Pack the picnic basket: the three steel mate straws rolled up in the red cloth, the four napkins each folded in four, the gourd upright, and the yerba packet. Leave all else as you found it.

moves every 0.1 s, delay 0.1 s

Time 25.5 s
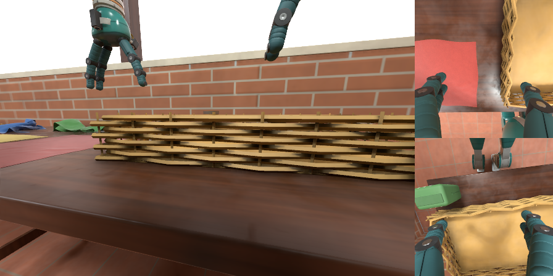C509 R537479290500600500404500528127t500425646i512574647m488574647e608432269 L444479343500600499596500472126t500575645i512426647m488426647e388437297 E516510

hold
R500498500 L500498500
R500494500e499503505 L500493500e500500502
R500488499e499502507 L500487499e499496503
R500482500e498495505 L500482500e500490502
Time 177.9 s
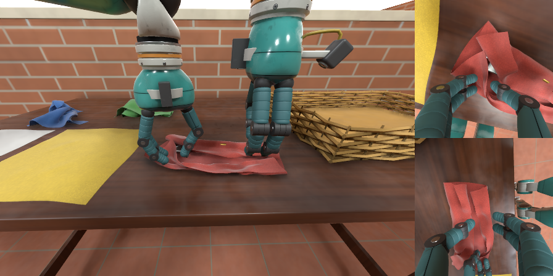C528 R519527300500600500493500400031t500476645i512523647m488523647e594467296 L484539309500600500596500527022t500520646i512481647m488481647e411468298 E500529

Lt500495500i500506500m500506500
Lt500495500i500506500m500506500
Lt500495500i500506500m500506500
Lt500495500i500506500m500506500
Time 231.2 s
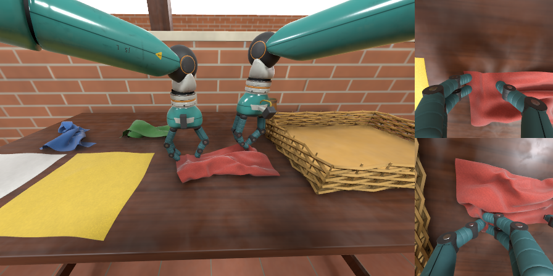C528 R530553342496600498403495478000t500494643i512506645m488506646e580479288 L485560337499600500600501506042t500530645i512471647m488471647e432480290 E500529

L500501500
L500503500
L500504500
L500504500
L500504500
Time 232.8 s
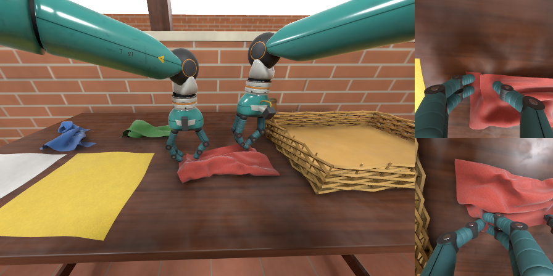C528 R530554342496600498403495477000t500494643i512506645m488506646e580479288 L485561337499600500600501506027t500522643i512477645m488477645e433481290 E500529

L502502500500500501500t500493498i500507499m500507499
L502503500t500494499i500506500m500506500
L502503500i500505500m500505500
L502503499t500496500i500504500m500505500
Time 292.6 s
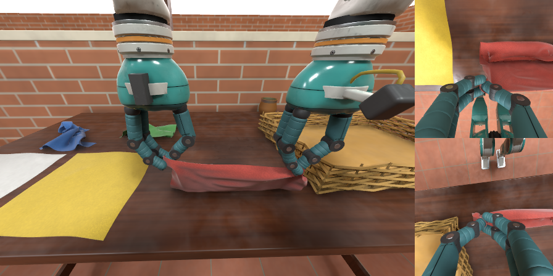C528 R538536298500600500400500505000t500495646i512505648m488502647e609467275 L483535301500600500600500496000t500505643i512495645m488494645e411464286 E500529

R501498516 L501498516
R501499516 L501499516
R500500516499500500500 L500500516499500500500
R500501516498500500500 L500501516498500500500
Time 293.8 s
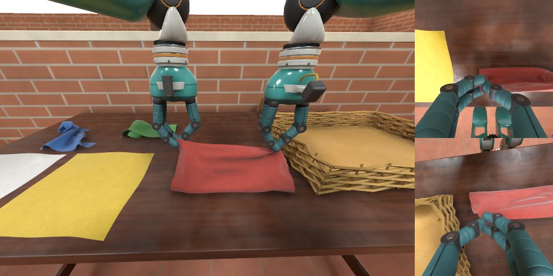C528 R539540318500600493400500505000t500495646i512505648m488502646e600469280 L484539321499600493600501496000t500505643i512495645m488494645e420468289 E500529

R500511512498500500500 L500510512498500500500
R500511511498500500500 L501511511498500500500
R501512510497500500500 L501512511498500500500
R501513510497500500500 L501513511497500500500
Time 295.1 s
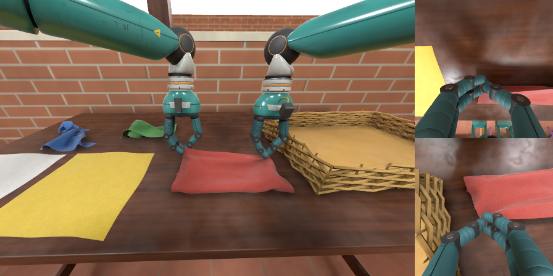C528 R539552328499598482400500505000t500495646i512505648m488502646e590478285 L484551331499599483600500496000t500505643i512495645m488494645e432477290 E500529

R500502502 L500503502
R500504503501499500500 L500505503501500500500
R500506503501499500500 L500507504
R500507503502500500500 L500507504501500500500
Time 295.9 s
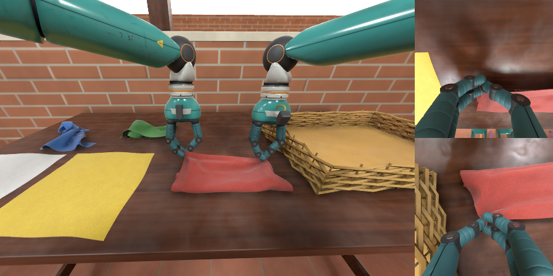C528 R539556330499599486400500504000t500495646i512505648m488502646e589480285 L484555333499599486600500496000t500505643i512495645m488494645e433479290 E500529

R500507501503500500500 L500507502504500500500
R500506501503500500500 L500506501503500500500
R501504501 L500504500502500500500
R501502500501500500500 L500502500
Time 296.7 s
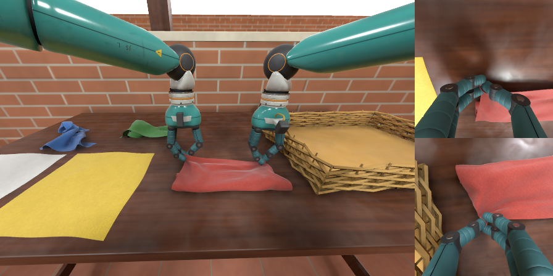C528 R539559331499600491400500504000t500495646i512505648m488502646e590482284 L484559334500600491600500496000t500505643i512495645m488494645e432480290 E500529

R501500501506499499500t500510495i500490496m500494497e508494498 L498501500506500500500t500497499i500503499m500503499
R503493499506498499500t500497498i500502498m500506499 L496493499506498500500t500509502i500491501m500492501
R505484498504496500500t500497500i500501499m500505500 L494485499505495500500i500492501m500493501
R505480498502492500500t500488500i500510499m500514501 L495480498502492500500t500517502i500484501m500485501
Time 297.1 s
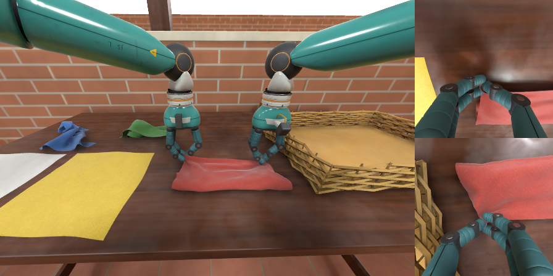C528 R540558331500600498400500502000t500495645i512506647m488502646e593479283 L483558334500600498600500497000t500507644i512494645m488493645e428479290 E500529

R502482496501489500500t500492501i500506500m500508501 L498482495500490499500t500506501i500494501m500495501
R500488495500487500500t500489500i500511500m500512500 L499488495500487500500t500510501i500489501m500490501
R500493495500485500500t500497500i500504500m500504500 L500493495500484500500t500504500i500495500m500495500
R500496495500484500500t500491500i500510500m500510500 L500496495500484500500t500510500i500490500m500489500e498494500
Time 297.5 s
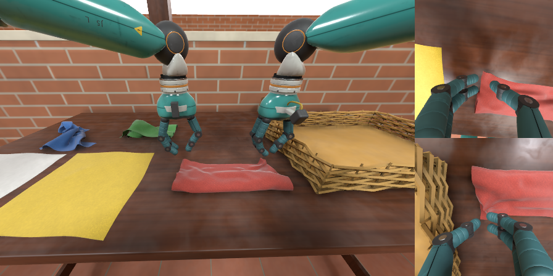C528 R541551329500600500401500487013t500484646i512514647m488514647e597475282 L482551332500600500599500513021t500520646i512482646m488482647e424474289 E500529

R500496496500483500500t500496500i500504500m500504500 L500496495499484500500t500502500i500497500m500497500
R500497495500483500500t500489500i500511500m500511500 L500496495499484500500t500506500i500493500m500493500
R500497494499484500500t500497500i500504500m500503500 L500497495500484500500i500496500m500496500
R500497495499484500500t500492500i500509500m500508500 L500497495500484500500t500505500i500495500m500495500
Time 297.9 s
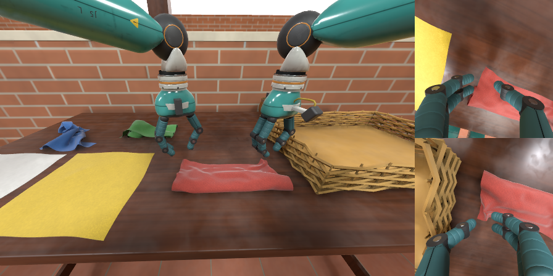C528 R541549327500600501407500462029t500476646i512522647m488523647e598474281 L482549330500600499593500537036t500527646i512474647m488474647e422473289 E500529

R500497495500484500500t500497500i500504500m500503500 L500497494500484500500
R500498494500484500500t500494500i500506500m500506500e503494499 L500498494500483500500t500503500i500497500m500497500
R501498493500484500500i500503500 L500498494500483500500t500504500i500497500m500496500
R500498493500484500500t500496500i500504500m500505500 L500498493500484500500t500503500i500497500
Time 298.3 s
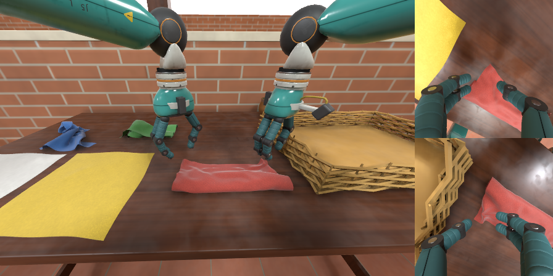C528 R541548325500600500419500441043t500470646i512530647m488529647e600473280 L482548328500600500581500559046t500532646i512469647m488469647e421472289 E500529

R500499494500484500500t500497500i500503500 L500498493500484500500t500503500i500497500m500497500
R500499494500484500500t500497500i500503500m500503500 L499499493500484499500
R500498493500484500500t500497500i500503500m500503500 L499499493500484499500t500503500i500497500m500497500
R500498493500484500500t500497500 L500499492499484500500t500502500
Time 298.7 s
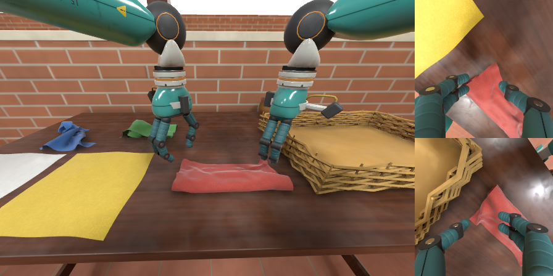C528 R541547322500600500437500423051t500466646i512533647m488534647e601472280 L482547325500600500564500577052t500535646i512466647m488466647e419471288 E500529

R500499493500484500500t500497500i500503500m500503500 L501499492499484500500t500503500i500497500m500497500
R500500492500484500500 L500499492500484500500t500502500
R500500492500484499500t500497500i500503500m500503500 L500500492500484500500t500503500i500497500m500497500
R499499492500484499500 L500500491500484500500t500502500m500498500
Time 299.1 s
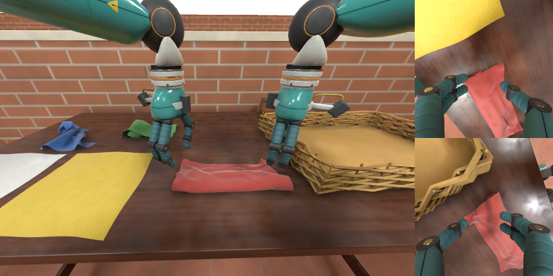C528 R541546319500600500458500409057t500462646i512536647m488536647e603471279 L482547321500600500542500591058t500538646i512463647m488463647e417471288 E500529

R500499492500483500500t500497500i500503500m500503500 L500500491500484500500t500502500i500497500m500498500
R500500492500483500500 L500499491500484500500i500498500m500498500
R500500492500485500500i500502500m500502500 L500500491499484500500t500502500i500498500
R499500493500488500500 L500500493499487500500
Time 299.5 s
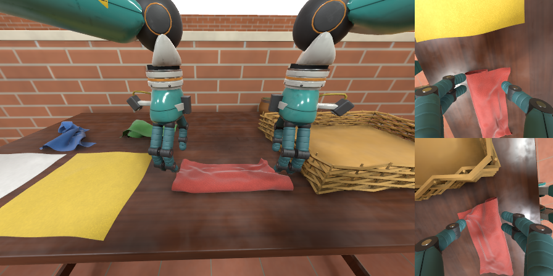C528 R541546315500600500482500402063t500459646i512539647m488539647e604471278 L482546317500600500519500598062t500540646i512461646m488461647e415471287 E500529

R499500495500491500500 L500500495500491500500
R500500497499495500500 L500500497500495500500
hold
R500500500500500500500
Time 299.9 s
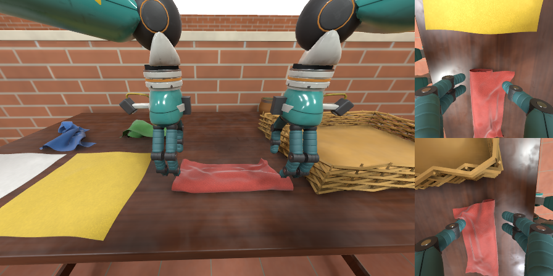C528 R541546313500600500496500400064t500459646i512540647m488540647e605471277 L482546315500600500504500600065t500541646i512460646m488460647e415471287 E500529

hold
hold
R498501500 L502500499
R496501500e496497503 L504500499
R494501500 L504500499
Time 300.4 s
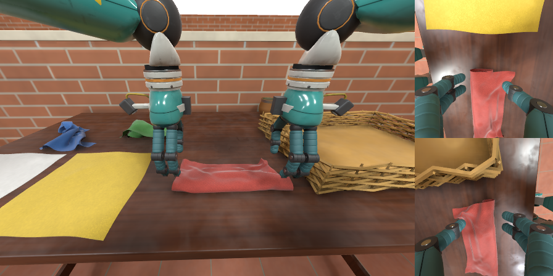C528 R541546313500600500496500400064t500459646i512540647m488540647e605471277 L482546315500600500504500600065t500541646i512460646m488460647e415471287 E500529

R494500500 L504501499
R494501500 L505501499
R495501500 L505501499
R495501500 L504501499
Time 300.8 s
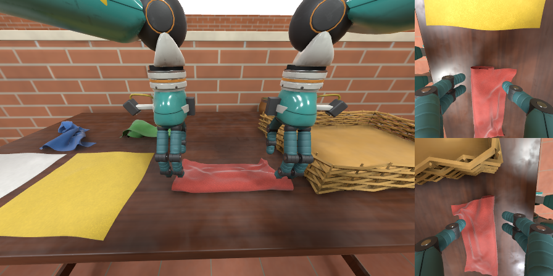C528 R538546313500600500496500400064t500459646i512540647m488540647e603470279 L484547314500600500504500600065t500541646i512460646m488460647e416471288 E500529

R495501500500499500500 L503501499
R494502500 L504501499
R494502500 L504501499
R495501500t500499500i500501500 L504502499m500499500
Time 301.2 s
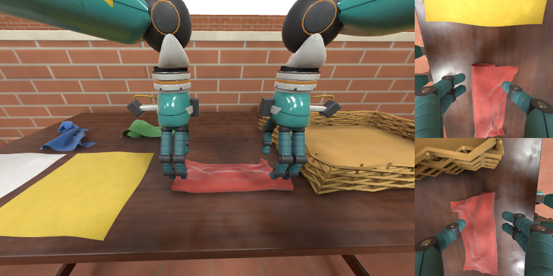C528 R536547313500600500497500400064t500459646i512540647m488540647e601471280 L486547314500600500504500600065t500541646i512460646m488460647e418472288 E500529

R495501500m500501500 L504502499
R495502500 L504502499500499500500
R495503500 L504502499
R495503500 L503503499
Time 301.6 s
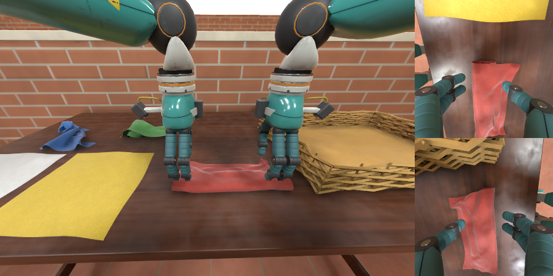C528 R533548313500600500497500400065t500458646i512540647m488540647e599472281 L488548313500600500503500600065t500541646i512460646m488460647e419472288 E500529

R495503500500499500500 L503503500
R495503500 L504503499
R495503500 L504502499
R495503500 L504502499
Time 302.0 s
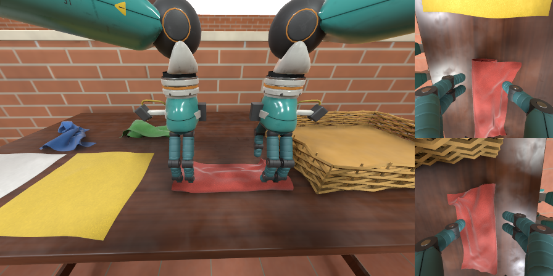C528 R531549313500600500498500400066t500458646i512540647m488541647e597473282 L489549313500600500503500600065t500541646i512460646m488460647e421473289 E500529

R496503501 L503503500e505498501
R497504501 L502504500
R496504500 L502504500
R496505499500499500500 L502505499
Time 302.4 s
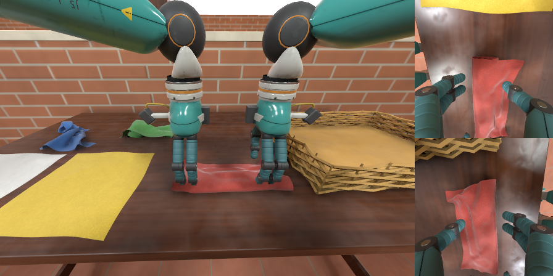C528 R529551313500600500498500400066t500458646i512540647m488541647e596474283 L491550313500600500503500600065t500541646i512460646m488460647e422473289 E500529

R497504500 L503504499
R497504500 L503504499
R496504500 L502505500500499501500
R497505501 L502505500
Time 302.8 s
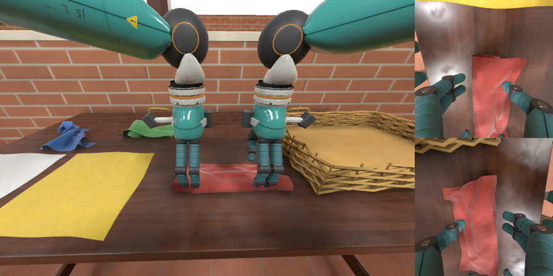C528 R528553313500600500499500400066t500458646i512540647m488541647e594475283 L492552312500600500503500600065t500541646i512460646m488460647e423474289 E500529

R498505501 L501505500500500500500
R498505500 L501505500
R498505500 L501505500
R499506500 L501505500
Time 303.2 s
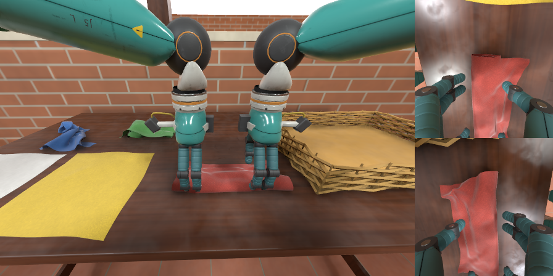C528 R527555313500600500499500400066t500458646i512540647m488541647e593477283 L492555312500600500502500600065t500541646i512460646m488460647e425476289 E500529

R499506500 L501506500
R499506500 L501506500
R499505500 L501505500
R499505500 L500505500
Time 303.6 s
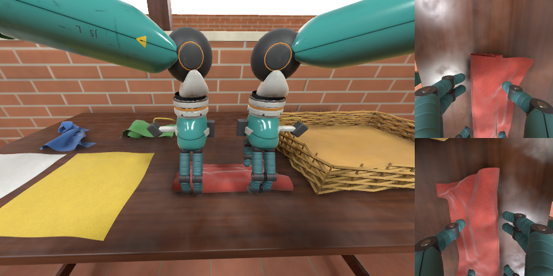C528 R526557313500600500499500400066t500458646i512540647m488541647e592478284 L493557312500600500503500600065t500541646i512460646m488460647e425477289 E500529

R499506500 L500506500
R500506500 L500506500
R500505500 L500505500
hold
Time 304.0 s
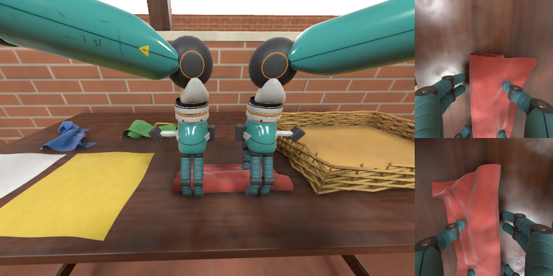C528 R526560313500600500499500400066t500458646i512540647m488541647e591480284 L493560312500600500503500600065t500541646i512460646m488460647e426479289 E500529

hold
Rt500501500i500499500m500499500 L500500500t500499500i500501500m500501500
R500500501t500503500i500498500m500498500 L500500501t500497500i500502500m500502500
R500500502t500506500i500495500m500495500 L500501502t500494500i500505500m500505500
R500500503t500501500i500499500m500499500 L500501503t500499500i500501500m500501500
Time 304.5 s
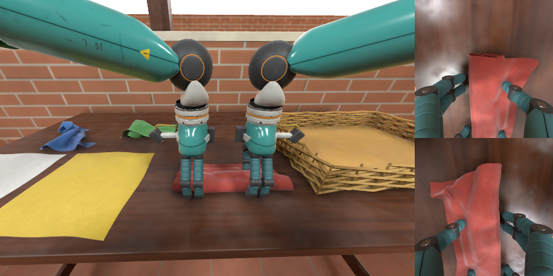C528 R526561313500600500499500400064t500459646i512540647m488540647e591480284 L493560313500600500503500600063t500541646i512460646m488460647e426479289 E500529

R500500503t500504500i500496500m500496500 L500500503t500496500i500504500m500504500
R500500503 L501500502
R500500503i500498500m500498500 L501500502i500502500
R500500503500499500500t500506499i500495499m500495499 L500501503t500494499i500505499m500505499
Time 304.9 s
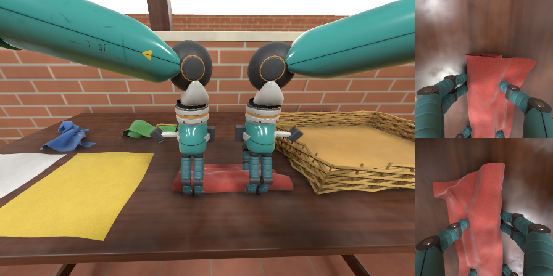C528 R526561314500600500499500400056t500464646i512536647m488536647e591480284 L493561314500600500502500600055t500536646i512464647m488464647e426479289 E500529

R500501502t500510498i500492499m500492499 L500501503t500490498i500508499m500508499
R500501502t500509498i500492499 L500501503i500508499
R500501503t500508499i500493500m500493500 L500501502501500500500t500491498i500507499m500507499
Rt500507499i500494499m500494499 Li500507499
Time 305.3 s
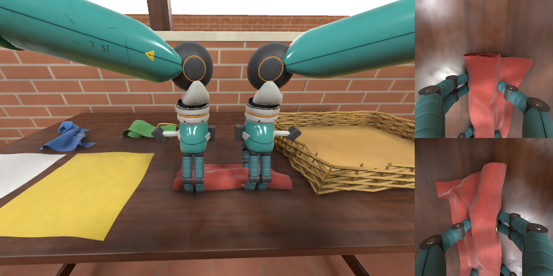C528 R526561315500600500500500400043t500471644i512530646m488531646e590480284 L493561315500600500503500600049t500533645i512467646m488466646e427479289 E500529

Rt500505500i500495500m500495500 L499502501
R500501500t500504500 L499502501t500492499m500507499
Rt500504500i500496500m500496500 Lm500508499
Ri500496500m500496500
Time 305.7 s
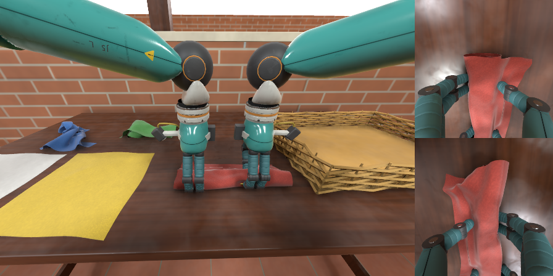C528 R526561316500600500500500400037t500474645i512527646m488528646e590480284 L493560315500600501503499600050t500532645i512466646m488466646e427479289 E500529

Rt500503500i500497500m500497500
Rt500502500i500498500m500498500
Rt500501500
Ri500499500
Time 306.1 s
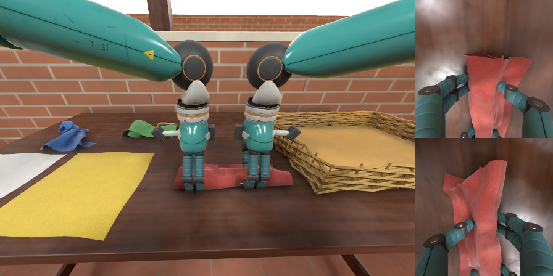C528 R526561316500600500500500400034t500475645i512525646m488526646e590480284 L493560315500600501502499600049t500533645i512466646m488467646e427479289 E500529

Rt500501500
Rm500499500
Rt500500499i500500501m500500501 L499502500498500500500t500492499m500506499
Rt500499500i500501500 L499502501496500500500
